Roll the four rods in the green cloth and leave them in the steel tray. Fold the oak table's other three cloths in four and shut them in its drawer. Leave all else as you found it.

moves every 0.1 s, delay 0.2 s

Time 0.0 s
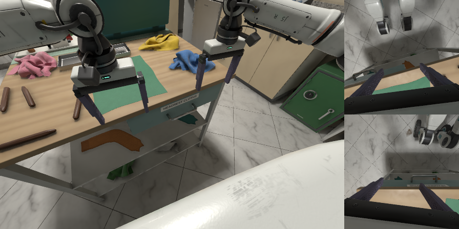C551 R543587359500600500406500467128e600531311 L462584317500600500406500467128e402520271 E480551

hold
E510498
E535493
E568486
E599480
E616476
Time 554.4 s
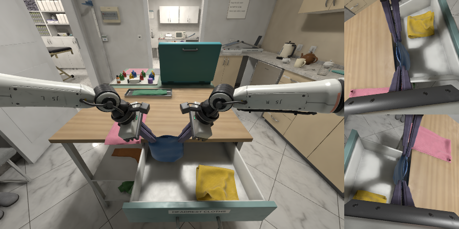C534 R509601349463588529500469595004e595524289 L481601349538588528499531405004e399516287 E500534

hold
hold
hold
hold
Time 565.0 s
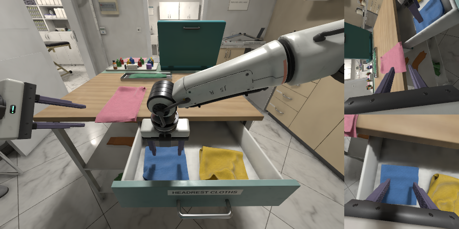C534 R495597330500597526600500499080e561505291 L425562341538560571500576436050e361541232 E500534

hold
R500501500
hold
R500502500
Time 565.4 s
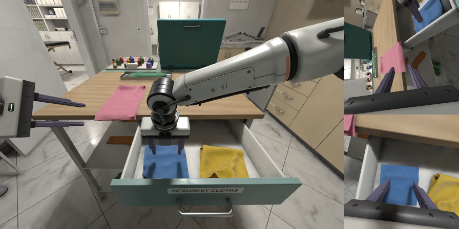C534 R495597330500597526600500499080e561504291 L425562341538560571500576436050e361541232 E500534

R499506500
R497511500
R497513501501500500500
R497514501
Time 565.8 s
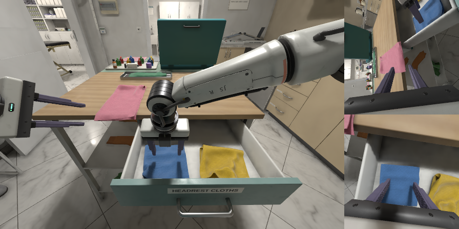C534 R495600331500597526600500499080e560505291 L425562341538560571500577436050e361541232 E500534

R496514500
R497512500
R498510500501500500500
R498507501
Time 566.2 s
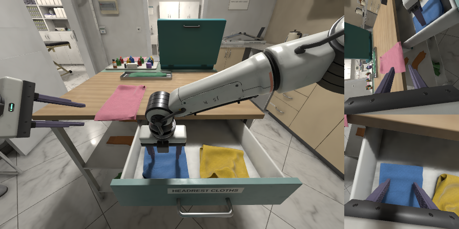C534 R493605331500596527600500499080e558508293 L425562341538560571500576436050e361541232 E500534

hold
hold
hold
R500502500
R500503500
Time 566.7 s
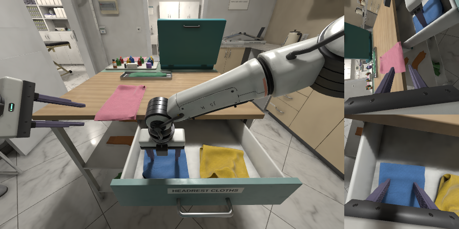C534 R493607331500596528600500499080e557509293 L425562341538560571500577436050e361541232 E500534

hold
R500501500
hold
hold
R500501500
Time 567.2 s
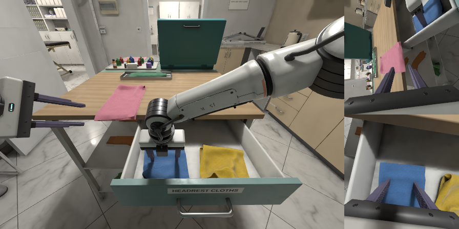C534 R493608331500596528600500499080e557509293 L425562341538560571500577436050e361541232 E500534

R500502500
R501501504501500500500
R502500508502500500500
R502500511503500500500
R502500512504500500500
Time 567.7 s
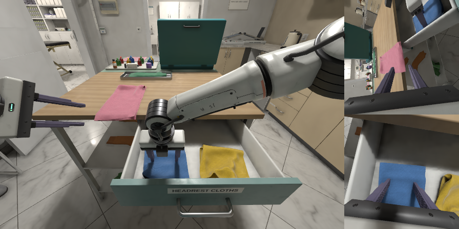C534 R493608332500596529600500499080e557509294 L425562341538560571500577436050e361541232 E500534

R502500514505500500500
R502500516505500500500
R502500516505500500500
R502500517506500500500
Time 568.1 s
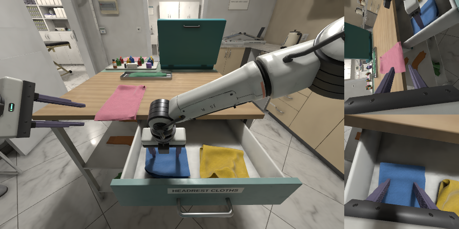C534 R494608338500594535600500499080e557509294 L425562341538560571500577436050e361541232 E500534

R502500518507500500500
R503500519508500500500
R503500520508500500500
R503500519508500500500
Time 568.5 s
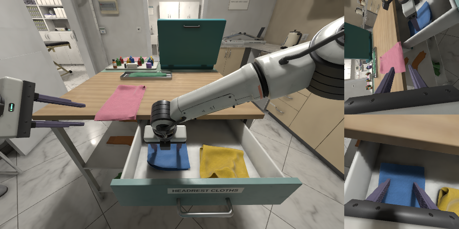C534 R495608345500590543600500499080e556510294 L425562341538560571500577436050e361541232 E500534

R503500519509500500500
R502500519509500500500
R503500520508500500500e502511505
R503500519508500500500e508516507
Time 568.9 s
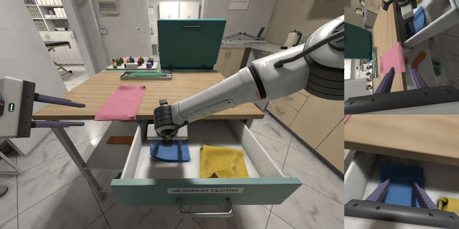C534 R496608354500584555600500499080e554510294 L425562341538560571500577436050e361541232 E500534

R503500519508500500500e507516507
R503500518507500500500e503512505
R503501517507500500500e502510504
R503501516507500500500e502511504
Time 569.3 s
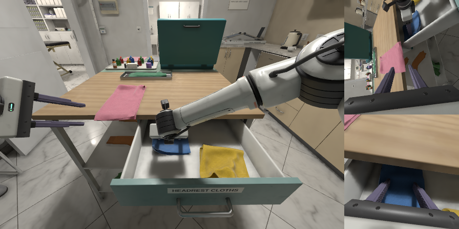C534 R498607362500577564600500499080e557516296 L425562341538560571500577436050e361541232 E500534

R502501514506500500500e502512504
R502500513505500500500e502510503
R502501511505500500500e501507502
R502501509504500500500e499506502
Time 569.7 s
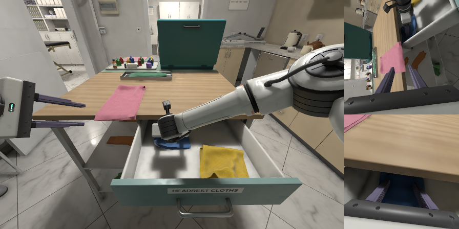C534 R499607369500570571600500500080e558520298 L425562341538560571500576436050e361541232 E500534

R501501505502500499500
hold
R500501500500500500500
hold
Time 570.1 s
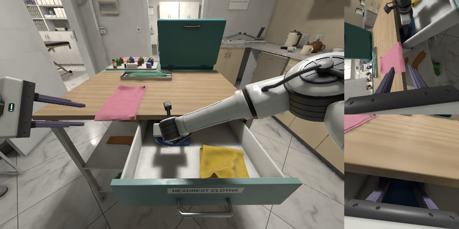C534 R499607372501567575600500500080e558522298 L425562341538560571500577436050e361541232 E500534

hold
R500497496 L500501501501500500500
R500492492 L500502501
R499486490 L500502501501500500500
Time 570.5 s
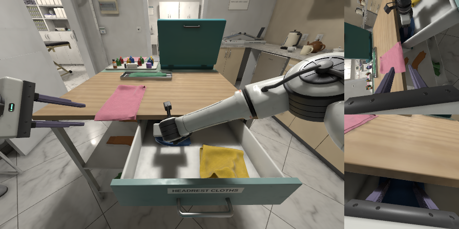C534 R500607372500567575600500500080e558521298 L425562341538559571500577436050e361541232 E500534

R500483486500500500496 L500502502
R500480478500499499500 L500503502501500500500
R500477470500499498493 L501503502502500500500
R499474462500498496500e502472488 L501503502502500500500
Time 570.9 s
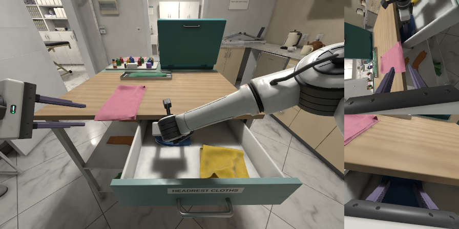C534 R499601366500567574600500500080e561515296 L425563342538558572500578437050e361541232 E500534

R498472459500496495497e500470485 L500504502502500500500
R498475465500495494500e500474486 L500504502502500500500
R498480474499495494500 L500504503502500500500
R496485486499494493500 L501503503502500500500
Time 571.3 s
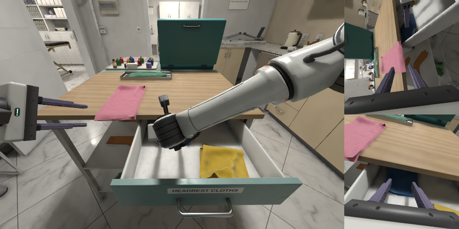C534 R498589349500566575600494505070e562503290 L425565343538556574500580439050e360542231 E500534

R494489496500493492497 L501504502502500500500
R492491501501491492500 L500504503502500500500
R490491502502489492500 L500505503502500500497
R487492502503487491500 L500504503502500500500
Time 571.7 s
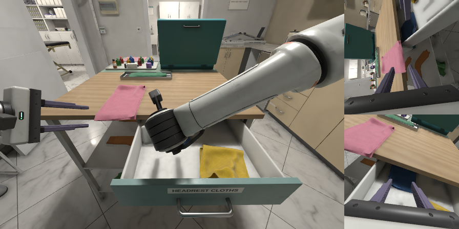C534 R496583344500567575597483515067e561499288 L426566344538554575500581442050e360542231 E500534

R485493502504486490500 L500504503502500500500
R484493502504485489500 L500504503502500500500
R484494502504485489496e491493495 L500504502502500500500
R484495502505486490500e490494495 L500503502502500500500
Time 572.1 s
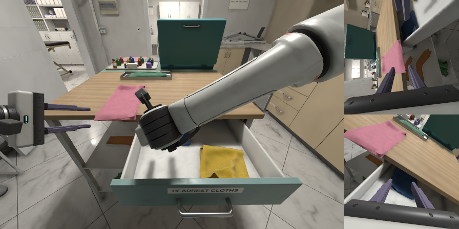C534 R491579345494563577589468533067e558497286 L426568345538551577500583445047e360543230 E500534

R483495502505486490495e491496496 L500503503502500500500
R483495502505485489500e492497497 L501503503
R483496502506485489500e491497497 L500503502501500500500
R483496502506486490500e491497497 L500503502502500500500
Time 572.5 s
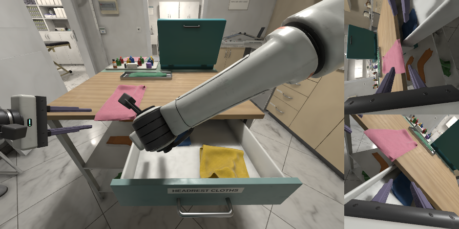C534 R483577346487560579573451548062e553495284 L426570347538549578500585447047e360543230 E500534

R483496503507487490500e491498497 L500503502502500500500
R484496503507487489500e490498496 L500504502
R483497502507486489497e490497496 L500504502501500500500
R483496502507486490500 L500503502502500500500
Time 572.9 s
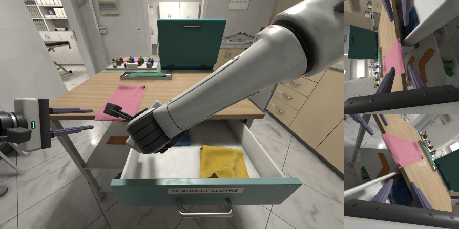C534 R476575347480555581552435556062e549494283 L426571347538547579500586449047e360543230 E500534

R483497502508487490500 L501502502502500500500
R483497502508487489495 L501502502
R483497502508488489495e493503500 L500503502501500500500
R485497502508489490500e498508505 L500503502502500500500
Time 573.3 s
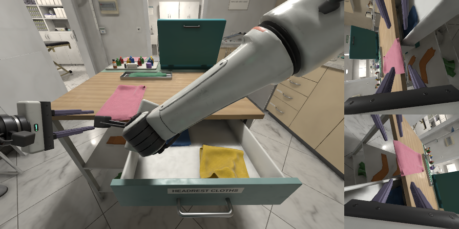C534 R468574348471549582528422556057e544493282 L426572348538545580500587451047e360543231 E500534

R486497502507490491500e501509507 L500503502
R489497502506492493500e499505504
R491497501505493494500 L500501501501500500500
R495499500503496496500
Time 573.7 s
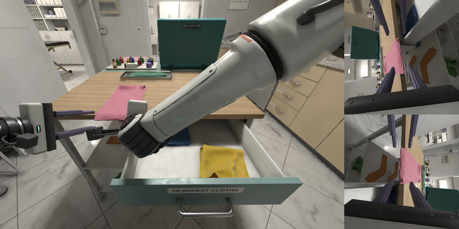C534 R462572350465545582506414550056e543496283 L426573349538544581500588452047e360543231 E500534

hold
R500500500
hold
R500501501500500501496 L500501501
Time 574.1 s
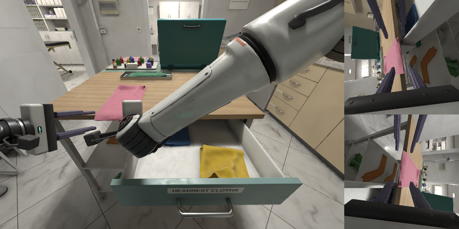C534 R460572350463544582500412547056e542496283 L426574349538543582500588453047e360543231 E500534

R499504505e504510509 L499504505
R499508511500500500494e506516514 L497507510
R498509514e503516512 L497508514
R498507515e500512507 L497507515500500500496
R499505515e499508504 L498505515
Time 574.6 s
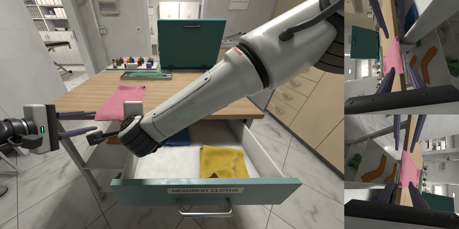C534 R459574353463543582500412547050e544501287 L426576352538543582500588453047e361541234 E500534

R499503514500500500496 L499502514500500500493
R500501512 L500501513
R500500510500500500492 L500500511
R500498506 L500497506500500500493
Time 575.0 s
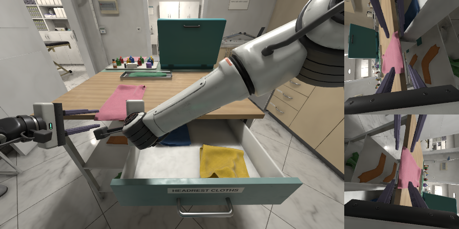C534 R459576359463543582500412547046e544504289 L425577359538543581500588453041e362538240 E500534

R500495503500500500492 L500494503500500500486
R500493501 L500492502
R500494501 L500492501
R500496501
